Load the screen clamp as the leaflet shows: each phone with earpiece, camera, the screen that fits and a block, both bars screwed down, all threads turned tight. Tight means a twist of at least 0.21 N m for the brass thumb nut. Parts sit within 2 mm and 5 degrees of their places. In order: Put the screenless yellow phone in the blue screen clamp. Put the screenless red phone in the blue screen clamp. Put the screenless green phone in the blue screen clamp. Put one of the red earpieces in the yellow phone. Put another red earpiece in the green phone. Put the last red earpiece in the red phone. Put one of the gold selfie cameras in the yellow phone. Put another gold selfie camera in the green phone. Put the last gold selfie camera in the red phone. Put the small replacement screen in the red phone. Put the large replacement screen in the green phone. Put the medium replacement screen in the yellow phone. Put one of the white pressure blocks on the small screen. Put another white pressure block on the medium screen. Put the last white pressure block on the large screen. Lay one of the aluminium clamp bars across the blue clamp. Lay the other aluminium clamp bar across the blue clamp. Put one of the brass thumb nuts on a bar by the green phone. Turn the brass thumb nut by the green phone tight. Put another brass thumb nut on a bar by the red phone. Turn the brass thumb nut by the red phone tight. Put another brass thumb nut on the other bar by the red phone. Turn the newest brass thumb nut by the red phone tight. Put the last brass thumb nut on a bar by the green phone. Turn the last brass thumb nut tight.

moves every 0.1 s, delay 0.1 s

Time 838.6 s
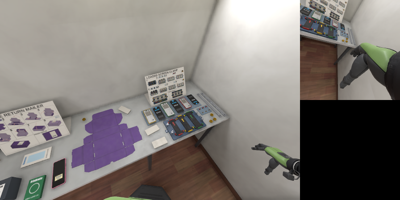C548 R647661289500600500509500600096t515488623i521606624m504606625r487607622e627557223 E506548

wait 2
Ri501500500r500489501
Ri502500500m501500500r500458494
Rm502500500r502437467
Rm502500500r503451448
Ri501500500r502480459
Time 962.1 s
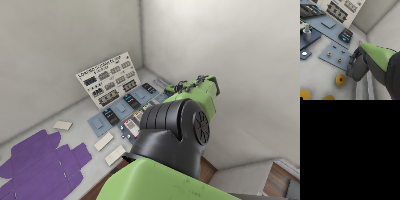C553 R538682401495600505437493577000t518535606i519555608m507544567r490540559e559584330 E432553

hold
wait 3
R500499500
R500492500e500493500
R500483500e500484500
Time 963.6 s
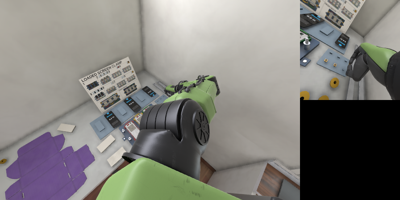C553 R538682401495600505437493577000t518535606i519555608m507544565r490541557e559584330 E432553

R498499499
R487498498500498500500
R474497498501496499500
R461495496501495499500
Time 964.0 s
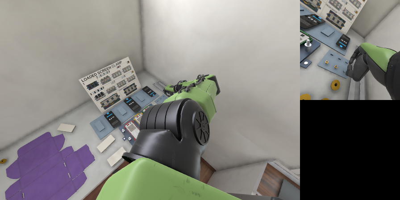C553 R534681400495600505435493576000t518535606i519555608m507544565r490541557e559583331 E432553

R452494493501495499500
R449493490502495500500
R449494486502496500500
R450494483502498501500
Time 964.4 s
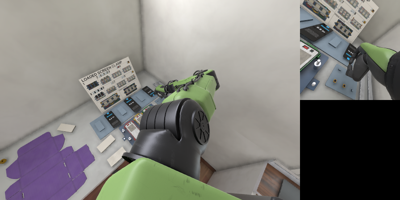C553 R515679397496600507430492571000t518535606i519555608m507544565r490541557e557579334 E432553

R452494478502499501500
R456494473
R460495466
R466496461499501500500
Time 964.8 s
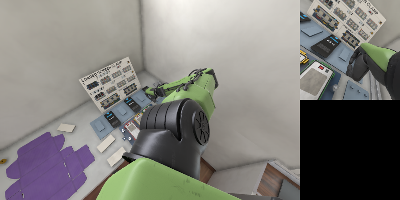C553 R496677388496599509429490570000t518535606i519555608m507544565r490541557e556579335 E432553

R471495457
R475494454498501500500
R477493454497501500500
R482492462498502501500
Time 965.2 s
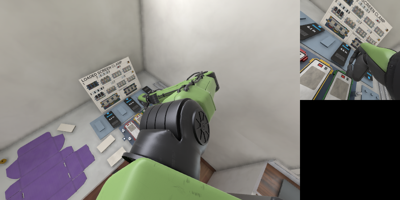C553 R484675370496600507430492571000t518535606i519555608m507544565r490541557e557581333 E432553

R486492471
R491493481499501501500
R495496487
R498498494499500500500
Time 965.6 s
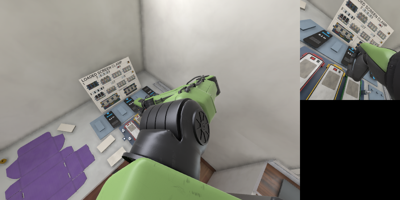C553 R479672359495600506432493573000t518535606i519555608m507544565r490541557e559584331 E432553

hold
hold
hold
hold
R500502500
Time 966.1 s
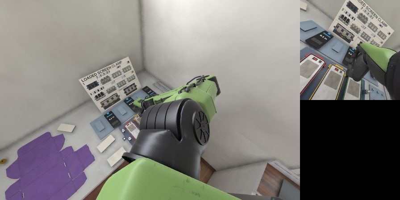C553 R479672358495600505432493573000t518535606i519555608m507544565r490541557e559584330 E432553

R500508500e500509500
R500517500t501504499m500501499r500501500e500517500
R499524500e500525498
R499527500e501530495
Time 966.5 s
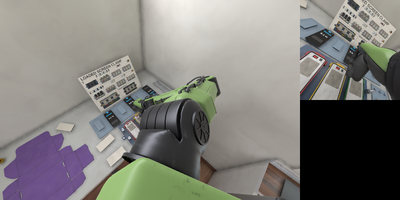C553 R479672358495600505432493573000t518535607i519555608m507544564r490542557e559583330 E432553

R499527500e501530495
R500525500e500526498
R500520500e499518504
R500512500e499508507
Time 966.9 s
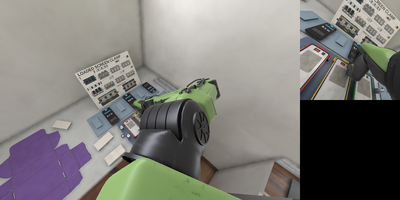C553 R479673358495600505432493573000t518535607i519554608m507545564r490542557e559585329 E432553

Re499502505
hold
hold
hold
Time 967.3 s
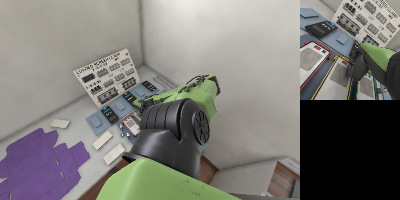C553 R479672358495600505432493573000t518535607i519554608m507545564r490542557e559583331 E432553

hold
hold
hold
hold
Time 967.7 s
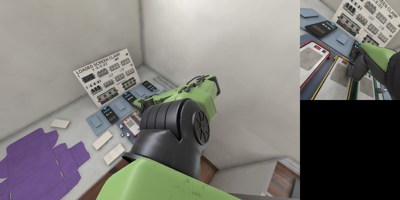C553 R479672358495600505432493573000t518535607i519554608m507545564r490542557e559584330 E432553

Rt501502499i500498499
Rt501500500i500499500
Rt500498500i500502500
Rt500497500i500503500
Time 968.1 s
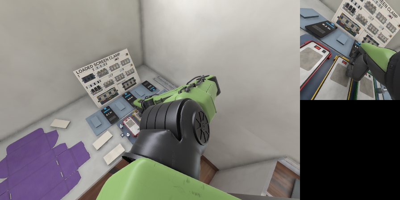C553 R479672358495600505432493573000t519534607i519554608m507545564r490542557e559584330 E432553

Ri499505500m500500501r500500501
Rt499500500i499504500m500499505r500499504
Rm500500506r500499505
Rt499502499m500500506r500499505
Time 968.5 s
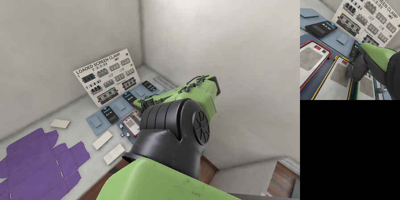C553 R479672358495600505432493573004t518533607i518559608m507544567r490541560e559584330 E432553

Rm500500502r500499504
Rm500500502r500499503
Rm499500502
Rr500500501
Rm500500502
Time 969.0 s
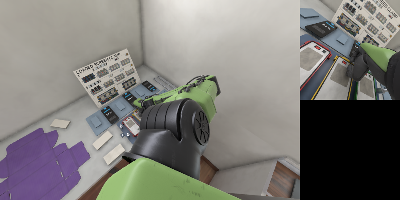C553 R479672358495600505432493573003t517534606i518560608m506544572r490540565e559584330 E432553

R500498500
R500493500e500493500
R500485500m500500501e500487498
R500478499e500480498
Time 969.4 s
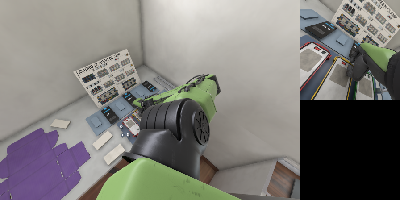C553 R479671358495600505432493573003t517534606i518560608m506544574r490540566e559584331 E432553

R500473499e499472503
R500471500e498467507
R500474500e499472504
R500476500e500476501
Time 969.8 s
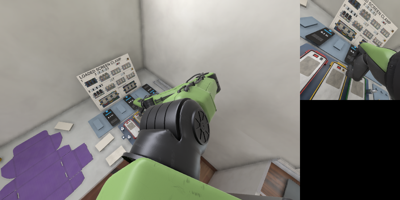C553 R479670358496600505432493573003t517534606i518560608m506544574r490540566e558583332 E432553

R500477499e500478500
R500477500e500477501
R500479500e500479500
R500479500e500480499
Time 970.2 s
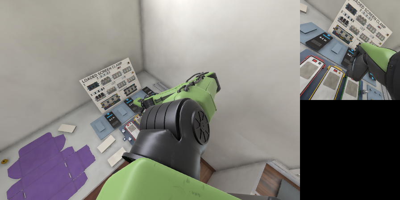C553 R479670358496600505432493573003t517534606i518560608m506544574r490540566e558582332 E432553

R500480500e501482497
R500483500e502487493
R500490499e502494493
hold
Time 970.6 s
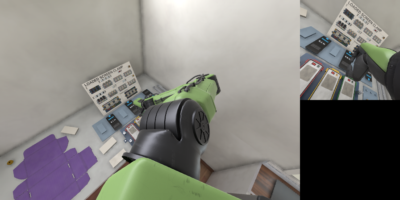C553 R479671358495600505432493573003t517534606i518560608m506544574r490540566e559584331 E432553

R500500500
hold
R499499501500500500500
hold
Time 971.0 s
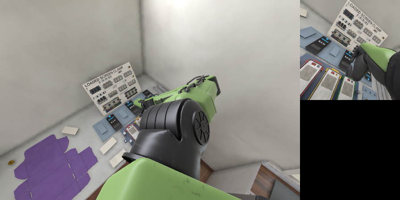C553 R479672358495600505432493573003t517534606i518560608m506544574r490540566e559584330 E432553

R503502505t500496500i499504500
R510508514500498499500
R519514525501496499500i500503500
R527517534501495499500i500501500
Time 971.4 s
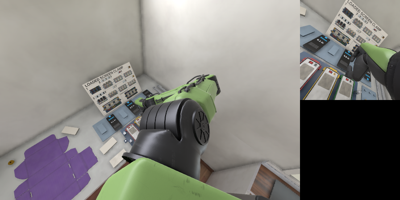C553 R481674362496600506431493572008t517531606i518564608m506544574r490540566e559583331 E432553

R534516540501495499500
R537512541501495499500
R539509539501496499500
R541509535501497500500
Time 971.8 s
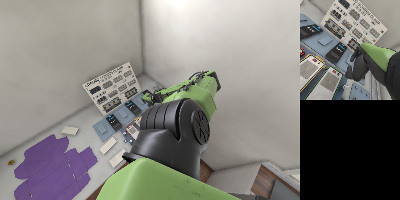C553 R495680378497600506426494566008t517530606i518564608m506544574r490540566e558580333 E432553

R544512528501500500500
R547517519500505501500
R544520509499507502500
R536520502499507502500
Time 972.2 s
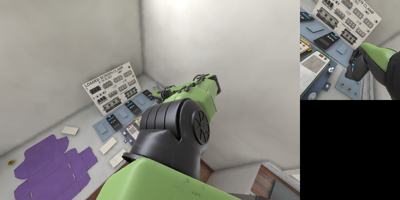C553 R514685388496600506427493568008t517530606i518564608m506544574r490540566e559583331 E432553

R525516498499505501500
R515511498500504500500
R508506499
hold
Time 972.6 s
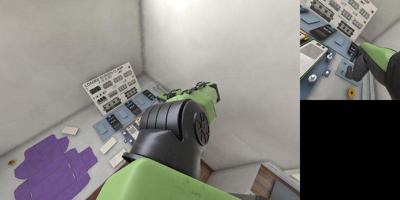C553 R523691388495600505432493573008t517530606i518564608m506544574r490540566e560589326 E432553

R500500499
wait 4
R500499500
hold
hold
hold
R500502500
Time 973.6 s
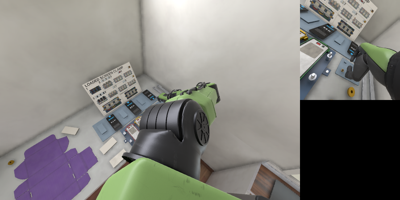C553 R524691388495600505432493573008t517530606i518564608m506544574r490540566e560589326 E432553

R500508500e500508500
R500517499e500517500
R500524500e500524499
R500527501e499527498
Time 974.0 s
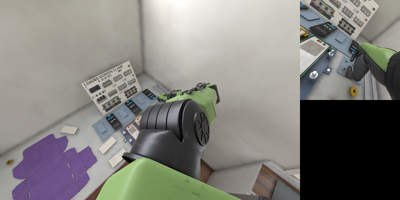C553 R524692387495600505432493573008t517530606i518564608m506544574r490540566e560589325 E432553

R500524501e500524500
R500518500499500500500e501517503
R499509500
hold
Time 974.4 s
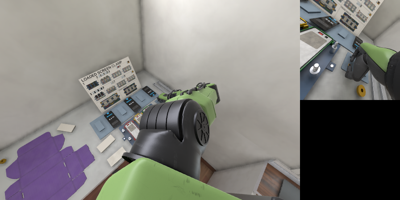C553 R524691387495600505432493573008t517530606i518564608m506544574r490540566e560589325 E432553

hold
hold
hold
R500500500t500503500i500497500
Rt500505500i500495500
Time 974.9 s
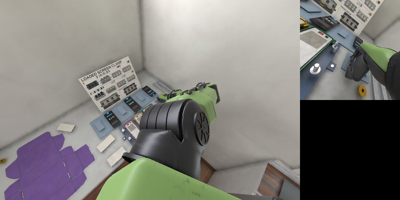C553 R524692387495600505432493573008t517530606i518564608m506544574r490540566e560590325 E432553

Ri500495500
Ri501495500
Ri501495500
Rt500501500i501495500
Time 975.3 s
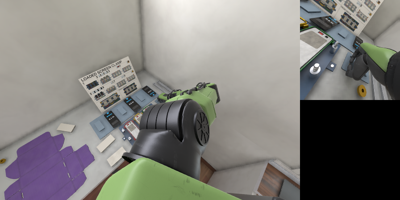C553 R524692387495600505432493573000t517535606i518558608m506544574r490540566e560590326 E432553

Rt500502500i500495499
Rt500499500i500499499
Rt501501498i501497498m500500499r500500499
Rt501503498i501497498m500500497r500500497
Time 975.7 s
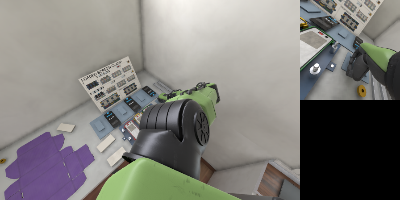C553 R524692388495600505432493573000t517535607i519555608m506544574r490540566e560590326 E432553

R500500500t500504498i500496498
Rm500500497r500500497
Rm500500497r500500497
Rt501505498m500500497
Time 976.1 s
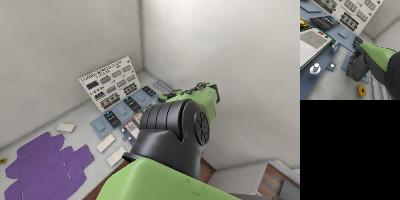C553 R524692387495600505432493573000t517535606i519554608m507544571r490540562e560590326 E432553

Rm500500497r500500497
hold
Rm500500497r500501498
hold
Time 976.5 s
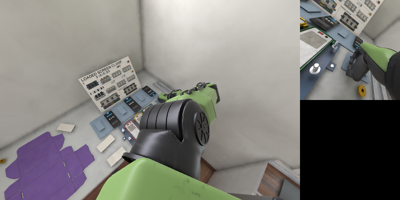C553 R524692388495600505432493573000t517535606i519555608m507544567r490540559e560590326 E432553

hold
Rm500501499r500501499
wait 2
R500499500
R500492500e500492500
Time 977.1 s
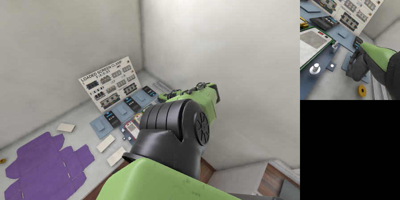C553 R524692388495600505432493573000t518535606i519555608m507545565r490542557e560590326 E432553

R500483500e500483500
R500477499e500477500
R500477498e500477500
R500480499e500481499
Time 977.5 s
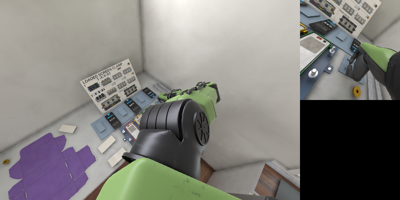C553 R524691388495600505432493573000t518535606i519555608m507545565r490542557e560590326 E432553

R500488499e500488499
R500496500
hold
hold
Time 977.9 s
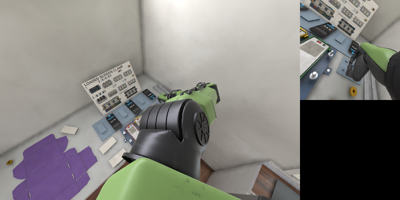C553 R524692387495600505432493573000t518535606i519555608m507545565r490542557e560589326 E432553

hold
R498499500
R490496501501500500500
R480491503501499499500
R470486505502498499500
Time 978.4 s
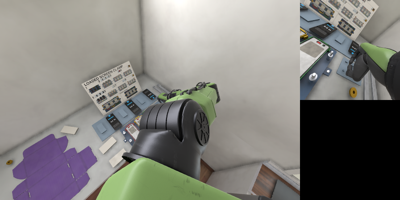C553 R522691388495600505432493573000t518535606i519555608m507545565r490542557e560589326 E432553

R463482505503498499500
R459482501503499500500
R460484494502499501500
R463490483500500501500
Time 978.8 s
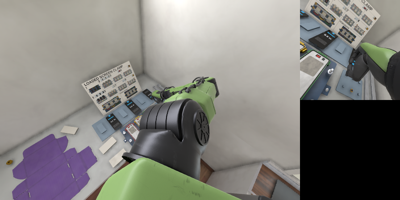C553 R508685389496600509431491571000t518535606i519555608m507545565r490542557e558585330 E432553

R469495474499500501500
R480500472497501501500
R490502475497502500500
R496503482
